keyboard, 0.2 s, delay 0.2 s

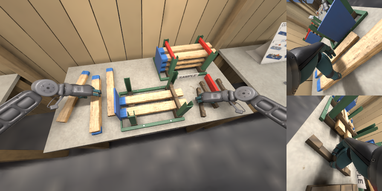R 396 586 294, 4 95 30, -99 0 14, 18, tips 15 30 124, 24 63 125, 6 63 125, -10 41 64. L -319 520 297, -7 95 31, -97 0 -22, 66, tips 15 -6 124, 24 -87 125, 6 -87 126, -10 -40 66. Base. Head -10 60. Camera 606, 0 87 50, 100 0 0

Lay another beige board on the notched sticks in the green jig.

R> a1 r10 x16 index 0 -1 0 ring 0 0 -2
